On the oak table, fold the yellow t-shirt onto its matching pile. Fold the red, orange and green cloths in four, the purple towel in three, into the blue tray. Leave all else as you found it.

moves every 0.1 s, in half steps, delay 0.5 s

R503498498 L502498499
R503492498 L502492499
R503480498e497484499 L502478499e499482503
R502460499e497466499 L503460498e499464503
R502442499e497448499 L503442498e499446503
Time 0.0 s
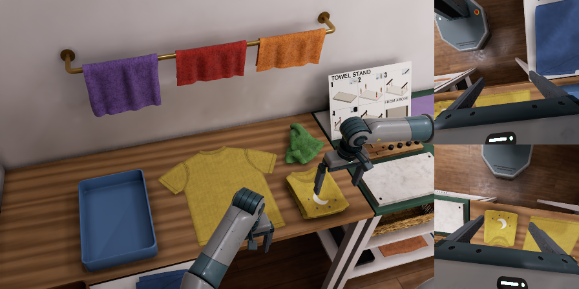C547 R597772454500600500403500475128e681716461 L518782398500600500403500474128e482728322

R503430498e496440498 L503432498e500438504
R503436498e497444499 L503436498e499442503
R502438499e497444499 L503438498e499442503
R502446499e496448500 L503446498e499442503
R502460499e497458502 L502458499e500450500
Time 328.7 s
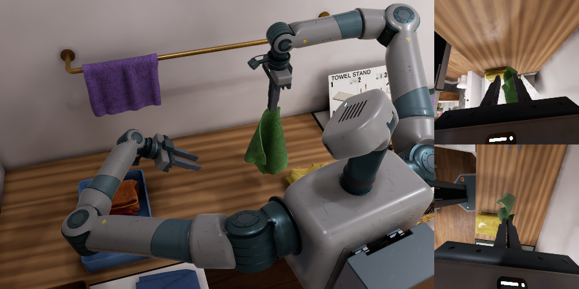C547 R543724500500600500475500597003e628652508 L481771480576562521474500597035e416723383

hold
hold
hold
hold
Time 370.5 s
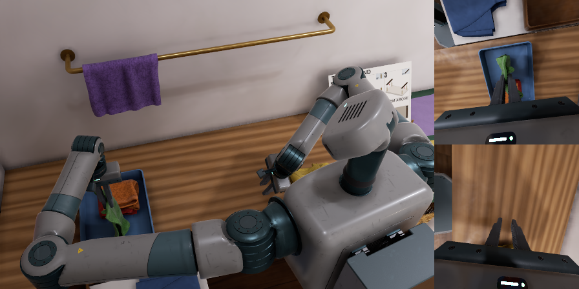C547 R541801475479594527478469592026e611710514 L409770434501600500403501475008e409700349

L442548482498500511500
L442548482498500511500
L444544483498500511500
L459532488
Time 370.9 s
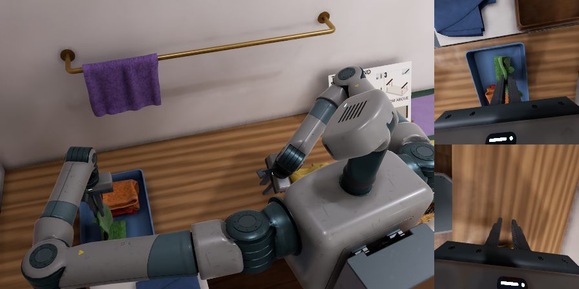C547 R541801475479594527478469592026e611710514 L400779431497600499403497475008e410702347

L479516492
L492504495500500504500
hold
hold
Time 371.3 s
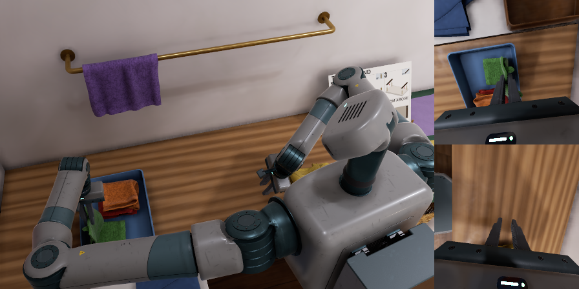C547 R541801475479594527478469592026e611710514 L391787429493600497404492475008e410704347

hold
L519506507498504508500
L533512515496508517500
L544522517495510522500
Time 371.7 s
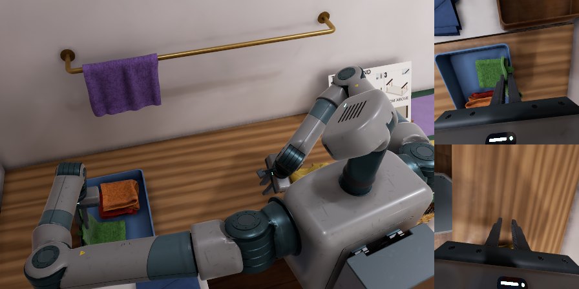C547 R541801475479594527478469592026e611710514 L386790428490599497404490475008e410706348

L548528517496508524500
L547534515495508522500e500516533
L546538513495506522500
L545540512495506522500
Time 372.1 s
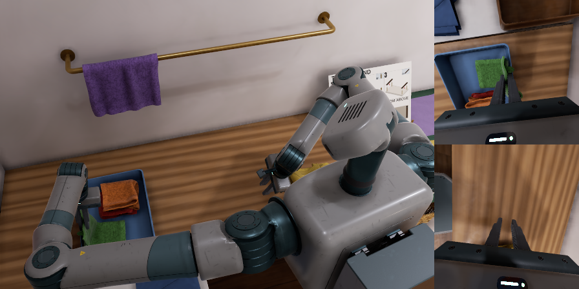C547 R541801475479594527478469592026e611710514 L387791428489599497404489475008e410706347

L545542512495504522500
L541544509496504524500
L540544508496504524500
L538546507497502521500
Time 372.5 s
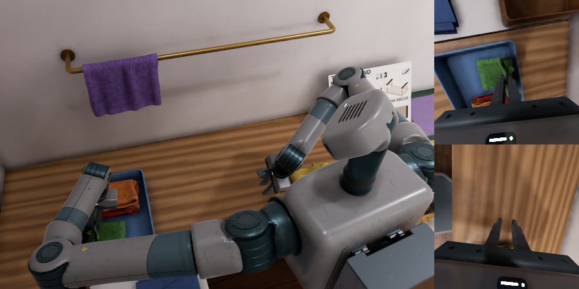C547 R541801475479594527478469592026e611710514 L394796430476597495405475481008e410708351

L535550504496502519500
L534552505497500518500
L530552502497500518500
L523536502
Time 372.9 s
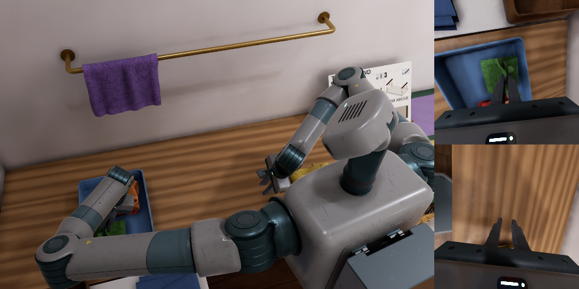C547 R541801475479594527478469592026e611710514 L400802432466594493408465483008e410712357

hold
hold
hold
hold
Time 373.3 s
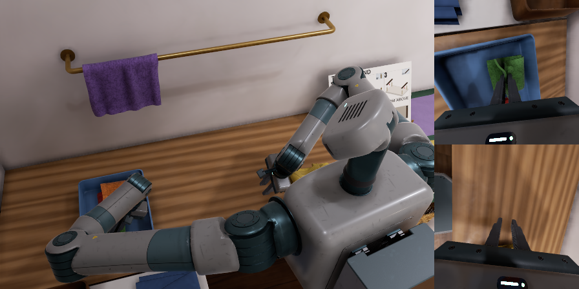C547 R541801475479594527478469592026e611710514 L406812433455589491413454485008e412719363

hold
L507508500502500492500
L510516501504500483500
L509514499
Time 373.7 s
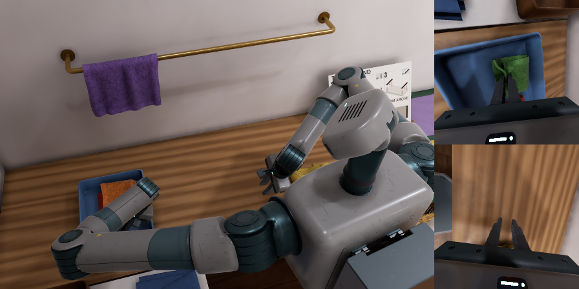C547 R541801475479594527478469592026e610710514 L408815434451587491415450485008e413723367

L507508500502500489500
hold
hold
hold
hold
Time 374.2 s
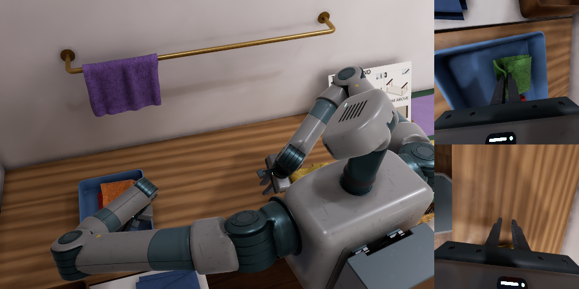C547 R541801475479594527478469592026e610710514 L409817434455589492412455485008e413723366

L503504498
L503508498
L503512498
L503512498
hold
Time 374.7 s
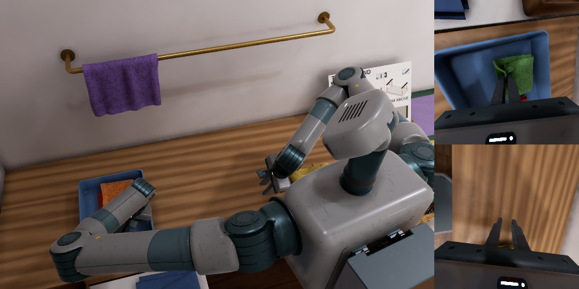C547 R541801475479594527478469592026e610710514 L409818434458591492411457485008e413722365

L501508497
hold
hold
hold
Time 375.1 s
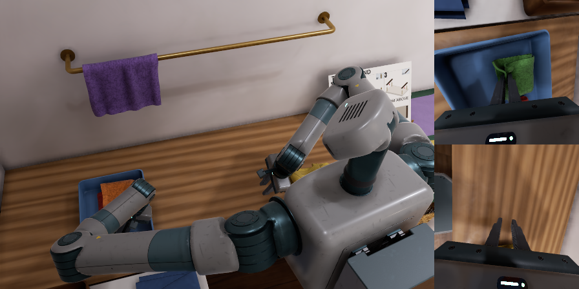C547 R541801475479594527478469592026e610710514 L409819434458590492411457485008e413723365

L511504498
L521504499500498500500
L528504499500496500500
L533502500501496497500
L534502502501494497500
L534502502e503504519
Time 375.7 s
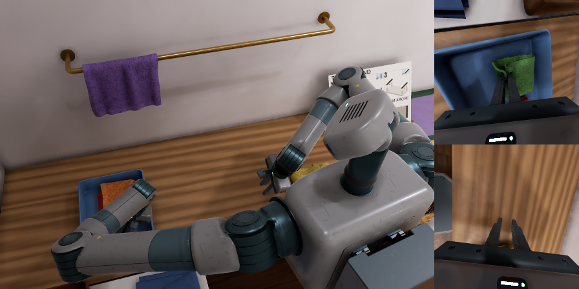C547 R541801475479594527478469592026e610710514 L409819434458590492411457485008e413723365

L534504502501494497500
L533504500501494497500
L533504500501494497500
L533504500
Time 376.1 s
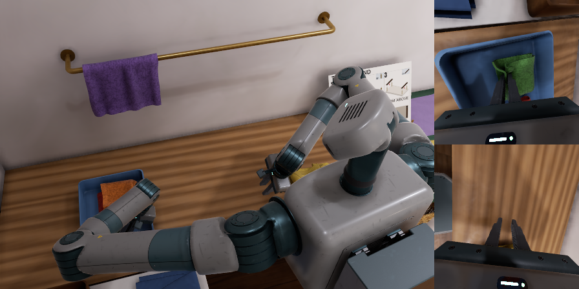C547 R541801475479594527478469592026e610710514 L413819434457590492412456483008e413724367

L526504500501496497500
hold
hold
hold
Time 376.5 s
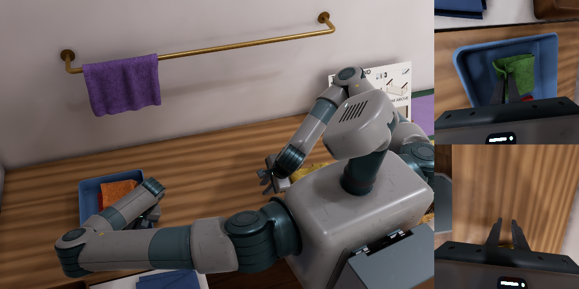C547 R541801475479594527478469592026e610710514 L417819435458590491412457480008e414725369

hold
L497494495499500498528
L490486495
L487484494
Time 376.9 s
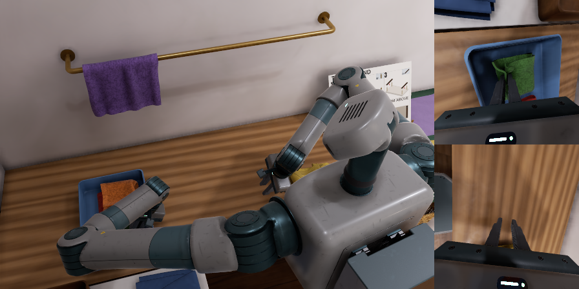C547 R541801475479594527478469592026e610710514 L420819435458590490412457479008e414726371

hold
hold
hold
hold
hold
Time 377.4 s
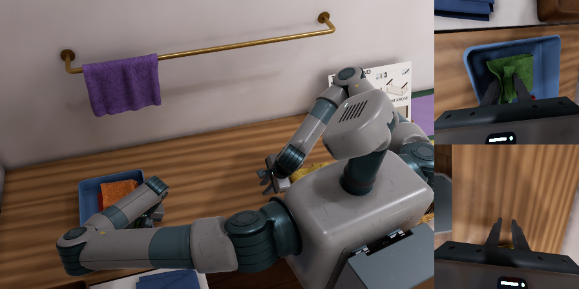C547 R541801475479594527478469592026e610710514 L419818434459590489412457479036e414725370

L511496498502500492500
L518496498505500485500
L524494497507500477500
L528494496507500474500
L528494499507500474500
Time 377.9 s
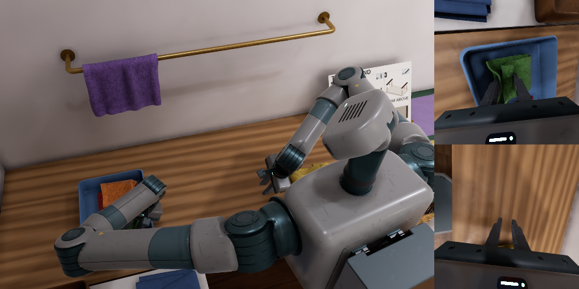C547 R541801475479594527478469592026e611710514 L418817434459591489412458479036e414724369

L529494501507500474500
L527496502507500474500
L527496505506500475500
L519496504505500482500
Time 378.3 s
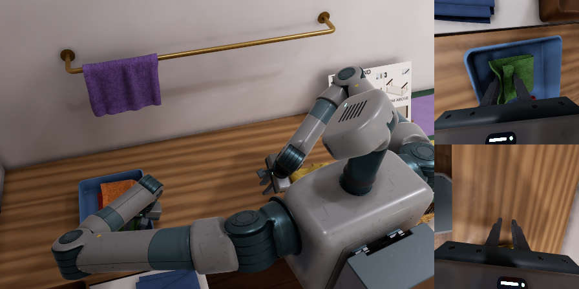C547 R541801475479594527478469592026e610710514 L421817434467594492409466478036e413723367

hold
hold
hold
hold
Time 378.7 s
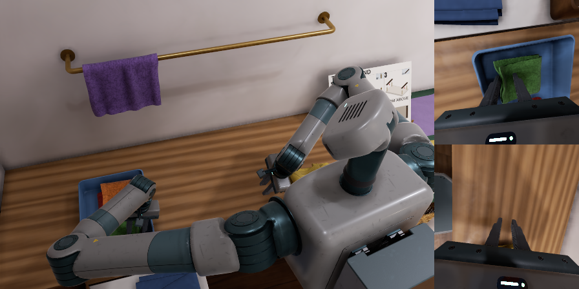C547 R541801475479594527478469592026e610710514 L425816434480598495405480477036e412721362

L504474500499500498500
L506450498501500497500
L504430502501502497500
L502424503500506496500
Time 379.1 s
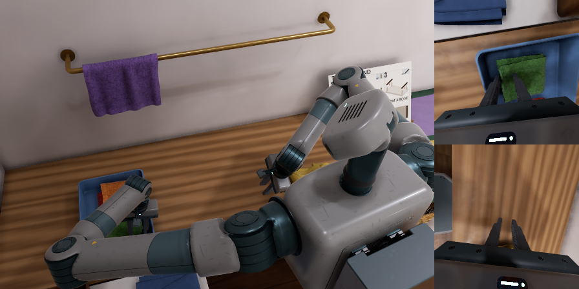C547 R541801475479594527478469592026e611710514 L427816435486599497404486477036e412720360

L499424506500512496500
L496424509501516494500e493464497
L495424510501518494500
L494422513501518494500
L494422513501520494500
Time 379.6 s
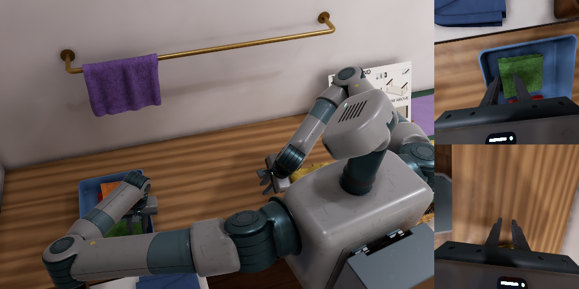C547 R541801475479594527478469592026e611710514 L427811435487599497404487477036e411718359

L496426512500518496500
L498446508500514496500
hold
hold
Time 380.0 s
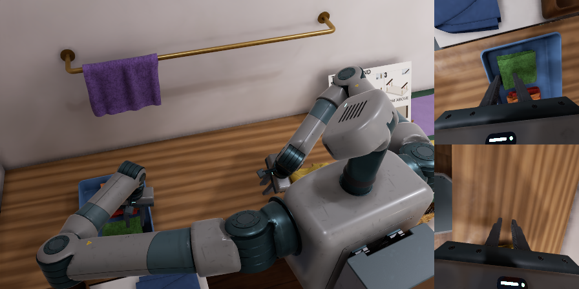C547 R541801475479594527478469592026e611710514 L426799436490599498402490484036e410712357

L502494499
hold
hold
R491470508500500500522 L504476510502514503512
